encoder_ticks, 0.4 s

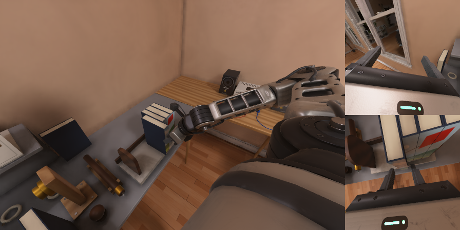R joints 75 85 -103 138 -141 49 55, 371 -268 943, 54 16 -83, 28 -96 0, 43. L joints 12 5 91 140 35 -71 125, 175 622 1143, 55 83 -7, 74 -52 -43, 110. Torso joints 473. Base. Head -40 40. Camera 105 -55 1356, 58 -50 -64, -65 -76 0
2900,3015,872,3614,439,2600,2673,43,2182,2106,3083,3644,2441,1236,3474,110,473,0,0,2048,1588,2504

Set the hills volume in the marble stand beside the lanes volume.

2894,3021,869,3620,428,2597,2678,13,2182,2106,3083,3644,2441,1235,3475,110,473,0,0,2048,1588,2504
